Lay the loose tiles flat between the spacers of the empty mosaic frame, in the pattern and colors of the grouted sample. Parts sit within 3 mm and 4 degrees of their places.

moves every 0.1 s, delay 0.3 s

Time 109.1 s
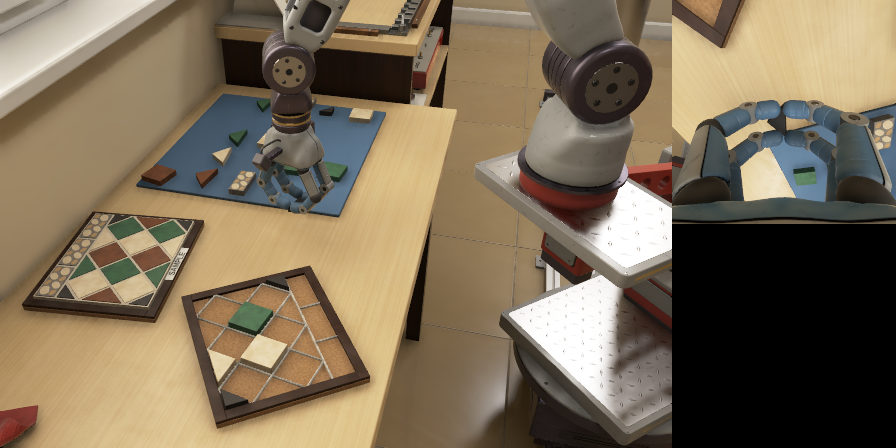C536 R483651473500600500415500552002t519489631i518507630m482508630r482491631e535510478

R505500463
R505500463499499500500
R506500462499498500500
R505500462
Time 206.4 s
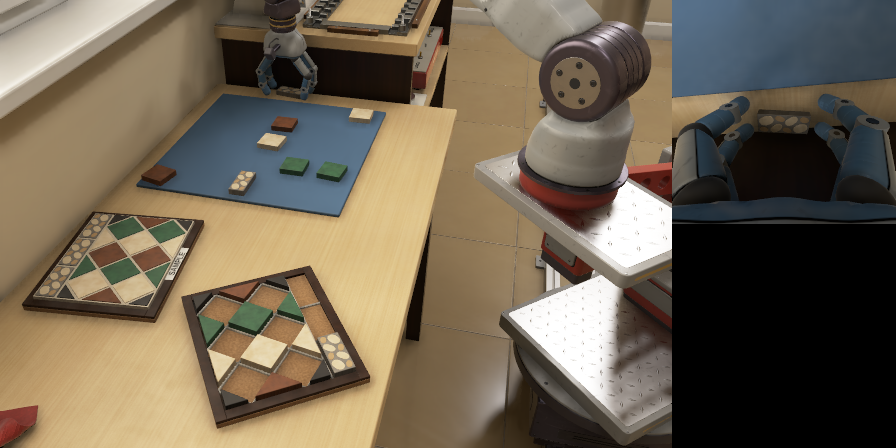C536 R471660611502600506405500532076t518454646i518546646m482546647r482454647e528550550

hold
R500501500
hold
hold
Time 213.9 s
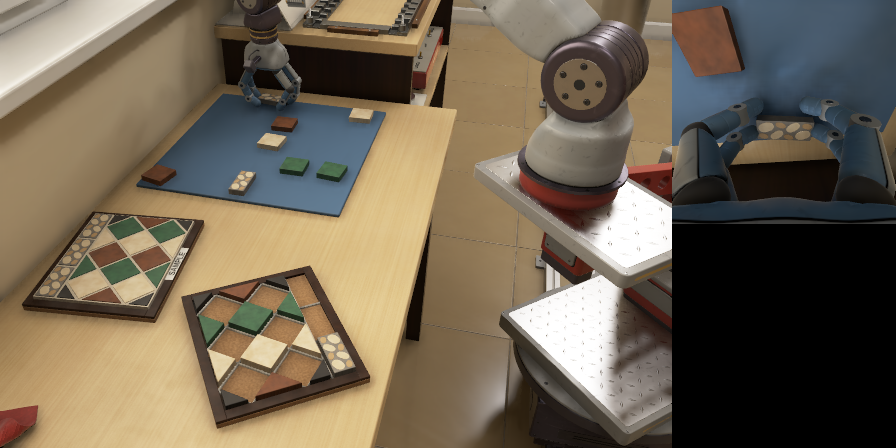C536 R462659593502600506405500532038t518471641i518524639m482540642r482461642e523544540

R500503500
hold
R500501500
hold
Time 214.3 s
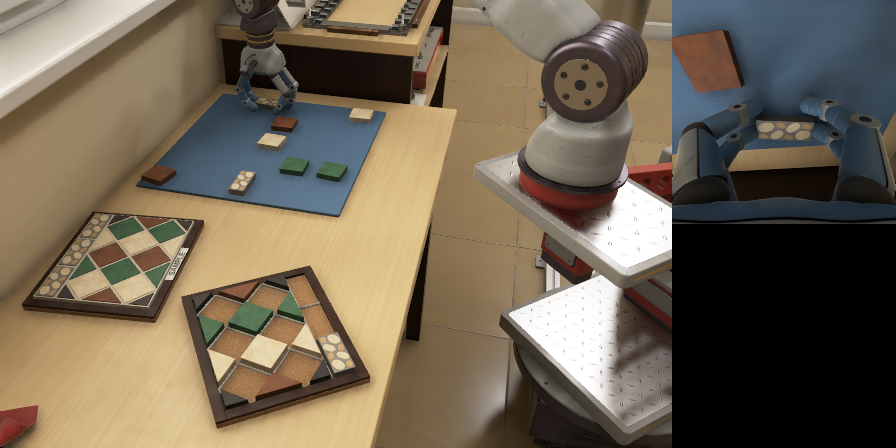C536 R461661589502600506405500532038t518471641i518524639m482540642r482461642e522545539

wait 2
R500500500t500499501i500502502m500486499r500513499
Rt500493504i500509505m500493502r500506502
Rt500487505i500517506m500502504r500498504
Rt500487505i500517505m500504504r500496504
Rt500488503i500516504m500504503r500496503
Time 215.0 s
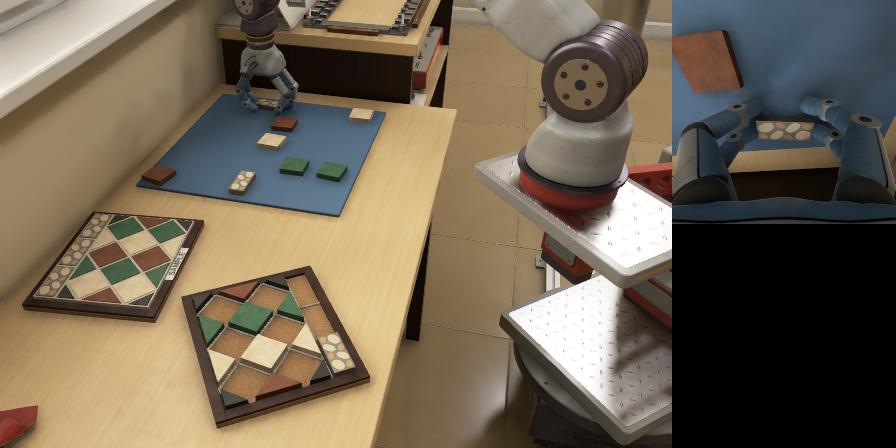C536 R461661589502600506405500532038t518470641i518525640m482540642r482461642e522545539

Rt500491502i500514503m500502501
R501503500i500513502
R501502500i500513501r500501499
R500500500t500503499i500500501m500496499r500505499
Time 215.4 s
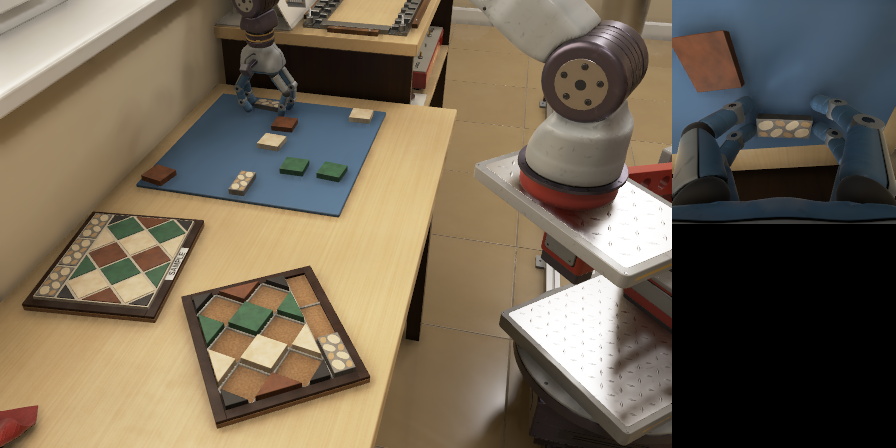C536 R460660589502600506405500532064t518458646i518538645m482544647r482456647e522544539

R500497500t500509499i500488499m500489499r500511499
R500492500t500513498i500478497m500483498r500517498
R500488500t500499500i500502499m500504500r500496500
R500491500t500495500
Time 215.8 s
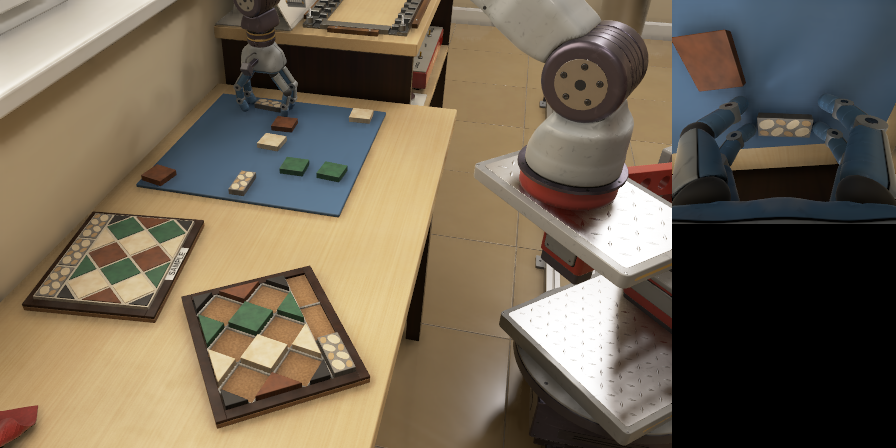C536 R461659589501600506405499532077t518453647i518547647m482543647r482457646e523544538

R500496500i500512501r500489501
Rm500504500
hold
hold
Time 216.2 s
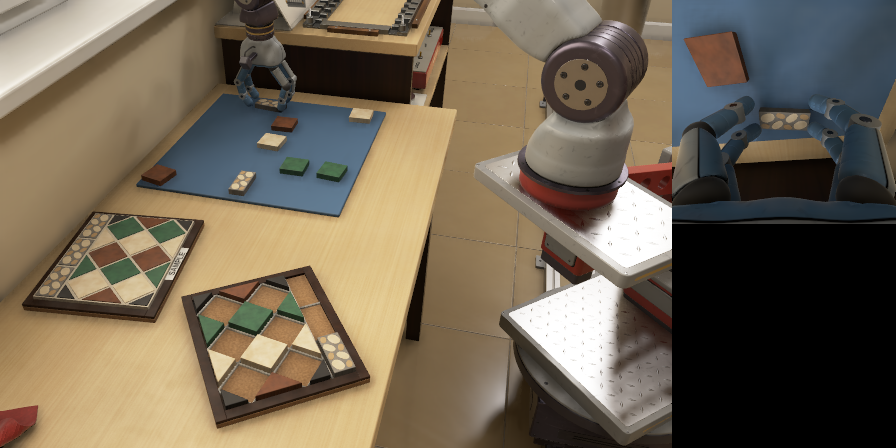C536 R461656589502600506405500532065t518458646i518539646m482540646r482460646e523542538

Rt500504495i500497495m500496495r500504495
R501500502t500507490i500493490m500493490r500507490
R501500503499497500500t500510487i500491487m500491487r500509487
R501500503498492500500t500510489i500491489m500491489r500509489
R501500503498485500500t500508494i500496493m500496493r500504493
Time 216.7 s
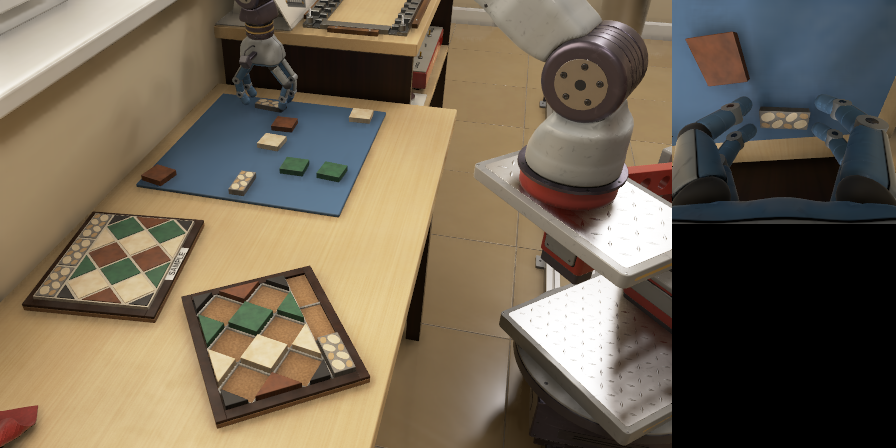C536 R461656589502600506405500532069t518457645i518542646m482542645r482457646e523542538

R501500503499479500500i500497497m500496497r500504497
R501501502499473499500t500501501i500501500m500501500r500499500
R500501502498468499500t500495506i500495499m500495499r500505499
R500501503498467499500t500494503i500498500m500498500r500502500
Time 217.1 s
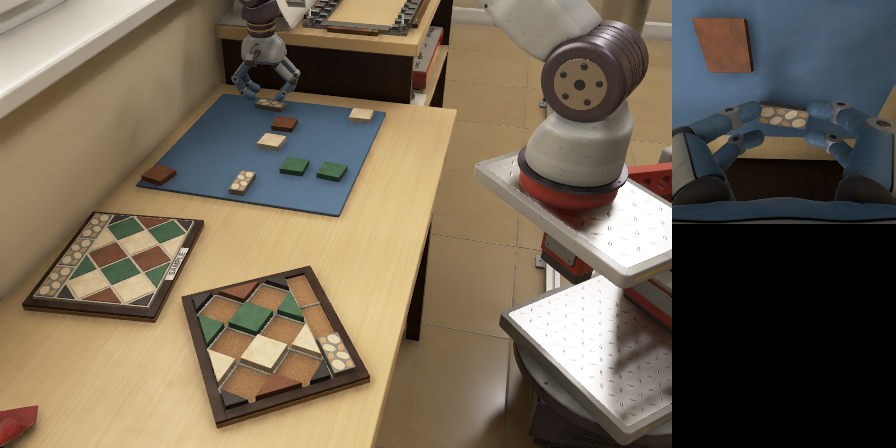C536 R461655591501600504401500517044t518471631i518531631m482531631r482469631e524543539

R501500503499467500500t500500498i500498500
R501500502499466500500t500501497i500499500m500499500r500501500
R501501502498466500500t500504496i500494498m500495498r500506498
R501502503498466499500t500500498i500499500m500500501r500501500
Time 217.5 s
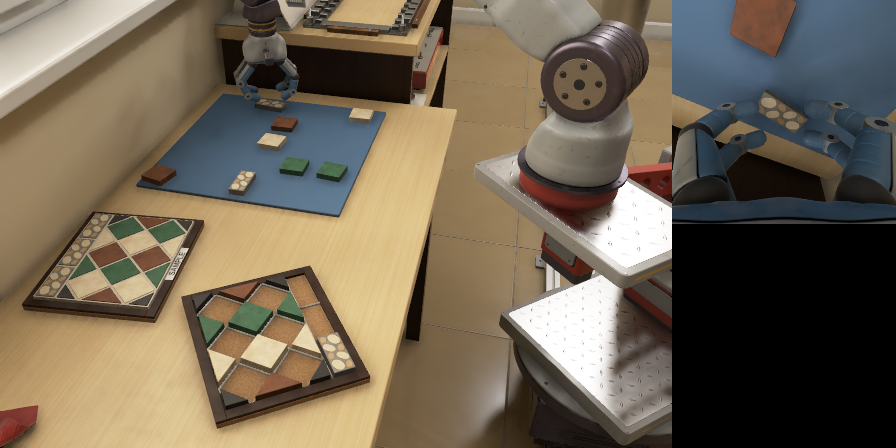C536 R461656592501600503405502470045t518467635i518528630m482528630r482472631e524543540

R501501503499466500500t500499499m500501500r500499500
R501501502499470500500t500502500i500503501m500502501r500497501
R501501502499476500500m500501500
R500502502500483500500
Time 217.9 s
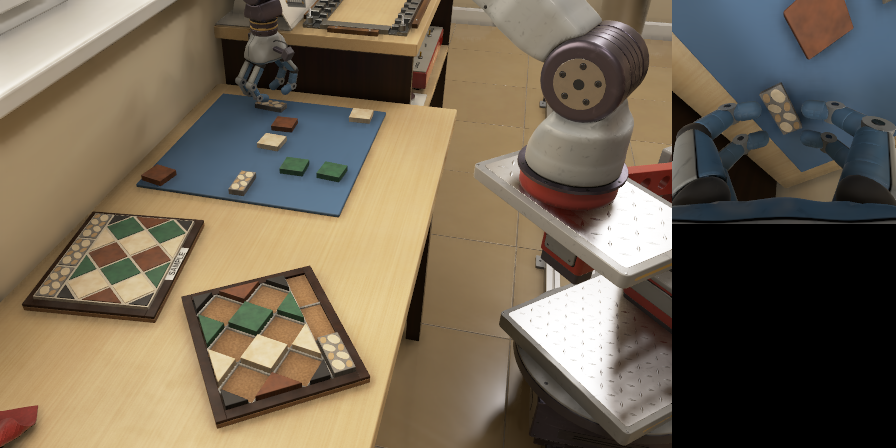C536 R462656593500600501431501427040t518470630i518526630m482526630r482475630e524544541

R500502501500490500500
R500502500500495500500
hold
hold
